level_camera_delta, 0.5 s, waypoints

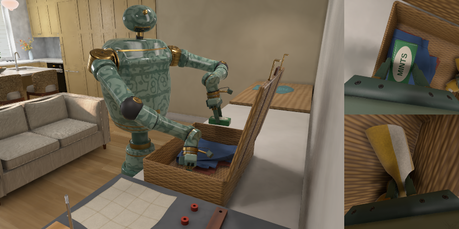R 58 585 884, -10 82 -56, 4 -56 -83, 18. L 245 419 1243, 23 97 -10, -40 0 -92, 54. Base. Camera 1405, 0 30 95, 100 1 0

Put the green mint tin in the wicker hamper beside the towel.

R503501500501529496497 L500500500500500500487
